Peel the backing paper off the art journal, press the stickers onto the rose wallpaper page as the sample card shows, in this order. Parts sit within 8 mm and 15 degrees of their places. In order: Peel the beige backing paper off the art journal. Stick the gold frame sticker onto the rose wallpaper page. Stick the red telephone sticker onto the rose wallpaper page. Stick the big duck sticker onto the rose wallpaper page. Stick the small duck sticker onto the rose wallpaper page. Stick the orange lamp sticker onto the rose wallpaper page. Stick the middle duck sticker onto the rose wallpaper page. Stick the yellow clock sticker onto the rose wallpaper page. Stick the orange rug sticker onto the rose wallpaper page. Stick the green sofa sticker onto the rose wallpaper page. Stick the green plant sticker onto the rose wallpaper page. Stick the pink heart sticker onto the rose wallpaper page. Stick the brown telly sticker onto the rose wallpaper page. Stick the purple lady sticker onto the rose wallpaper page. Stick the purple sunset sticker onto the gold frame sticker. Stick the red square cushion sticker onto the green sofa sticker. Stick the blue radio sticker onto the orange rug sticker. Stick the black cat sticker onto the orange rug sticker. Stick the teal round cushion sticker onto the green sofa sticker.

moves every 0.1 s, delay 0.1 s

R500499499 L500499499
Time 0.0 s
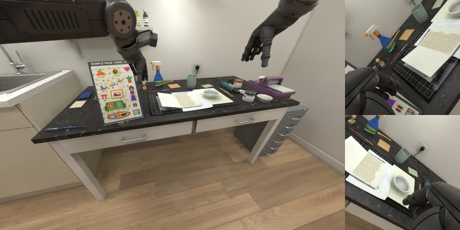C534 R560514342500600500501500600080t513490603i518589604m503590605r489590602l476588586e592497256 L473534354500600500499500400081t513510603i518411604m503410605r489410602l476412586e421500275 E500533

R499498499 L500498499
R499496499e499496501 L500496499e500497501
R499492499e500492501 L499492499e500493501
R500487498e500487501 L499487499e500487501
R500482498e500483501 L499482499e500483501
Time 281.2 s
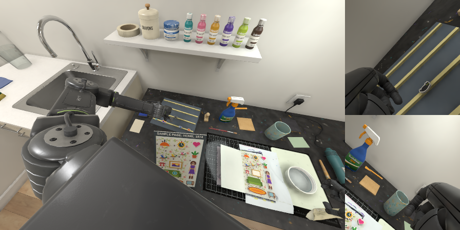C555 R624614250508596528524470592022t514515590i514563592m506537562r492534555l482533550e588582146 L494656356500600500459500409014t514479590i514442591m506463562r492467555l482468550e424573325 E532554

hold
hold
hold
hold
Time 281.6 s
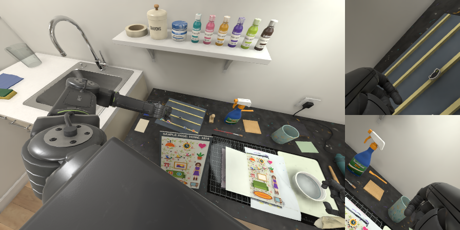C555 R623616251507596529525470592022t514515590i514563592m506537562r492534555l482533550e584582149 L493655356500600500459500409014t514479590i514442591m506463562r492467555l482468550e418573326 E531554

hold
hold
hold
hold
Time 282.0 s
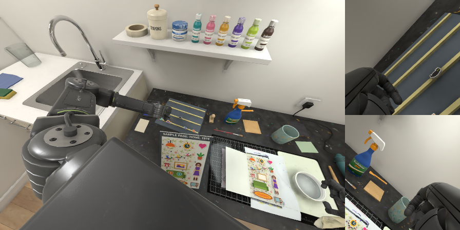C555 R623615251508596529524470592022t514515590i514563592m506537562r492534555l482533550e585582148 L493655356500600500459500409014t514479590i514442591m506463562r492467555l482468550e419573325 E531554

L500506499
L499514499
L499525498
L500532498
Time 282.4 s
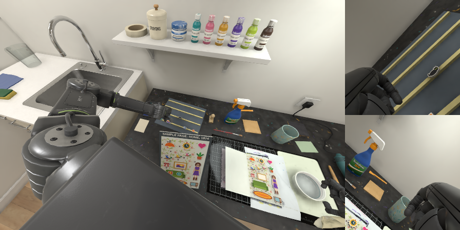C555 R623615251508595529524470592022t514515590i514563592m506537562r492534555l482533550e585582149 L493658357500600500460500409014t514479590i514442591m506463562r492467555l482468550e419574325 E531554

L501533498
L500530498
L500523498
L499517499
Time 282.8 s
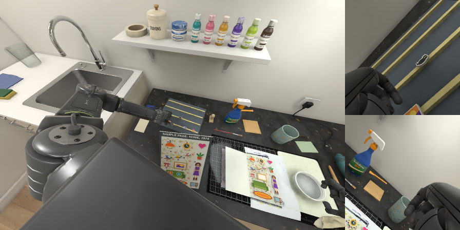C555 R623615251508596529524470592022t514515590i514563592m506537562r492534555l482533550e585582149 L493669356500600500460500409014t514479590i514442591m506463562r492467555l482468550e423581325 E531554

hold
hold
L500501499
Lt501497500i500502500
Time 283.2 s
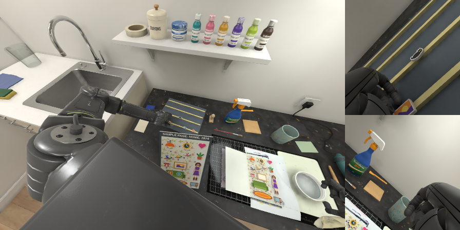C555 R623615251508596529524470592022t514515590i514563592m506537562r492534555l482533550e585582149 L493671356500600500459500409014t514479590i514442591m506463562r492467555l482468550e424582324 E531554

Lt501495500i501504500
Li501504500
Li500504500
Lt500498500i500504500
Lt499503500i500504501
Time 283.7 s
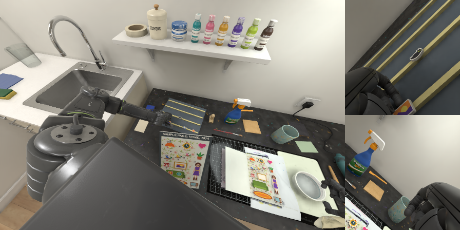C555 R623615251508595529524470592022t514515590i514563592m506537562r492534555l482533550e585582149 L493671356500600500459500409008t515475591i515446591m506463562r492467555l482468550e424582324 E531554

Lt500502500i500500501
Lt500499499i500502499
Lt501495498i501504497m500500498r500499498l501499498
Lt501494497i501506496m500500497r500500497
Li501505497
Lt500494498i501506498m500500497r500500498l500500498
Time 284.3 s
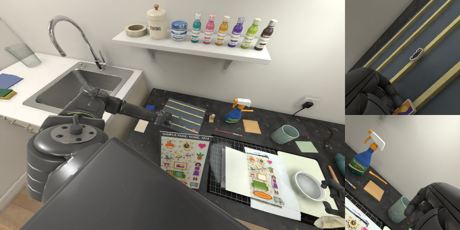C555 R623615251508596529524470592022t514515590i514563592m506537562r492534555l482533550e585582149 L493671356500600500460500409006t515474589i515449591m506463560r492466553l483467548e424582324 E531554

Lr500500498
Lm500500497r500500498l500500498
Lt501494498i501507497r500500498l500500498
Lm500500497r499500498
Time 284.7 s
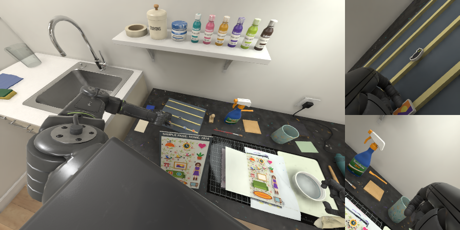C555 R623615251508596529524470592022t514515590i514563592m506537562r492534555l482533550e585582149 L493671356500600500460500409005t514474590i515449591m506463556r492467550l482467545e424582324 E531554

hold
L499494499i501506497m500500498r500499498l500499498
L499488499
L501476499
L504466500500499500500m500499499r500499499l500499499e494482505
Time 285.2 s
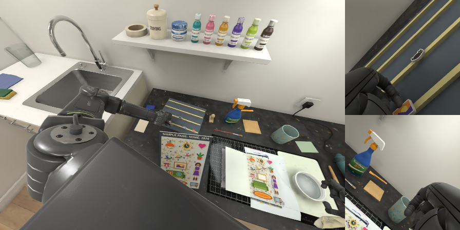C555 R623615251508596529524470592022t514515590i514563592m506537562r492534555l482533550e585582149 L493669356500600500460500409005t515474590i515449591m506463554r492466548l482466543e422581324 E531554

L515460502500495500500
L528461502500490500500
L544469503500484500500
L556477504500480500500r499499500
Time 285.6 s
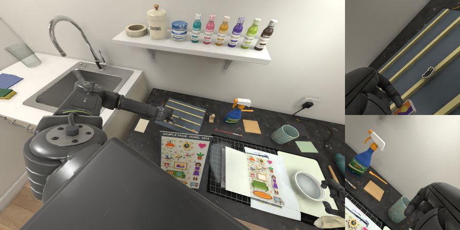C555 R623615251508595529524470592022t514515590i514563592m506537562r492534555l482533550e585582149 L499658357500600500466500406006t515474590i515449591m506462553r492465547l482465543e426578328 E531554

L562483504500477500500
L563486502500476500500e569515512
L561487499500476500500e573507511
L559488496500476500500e580488513
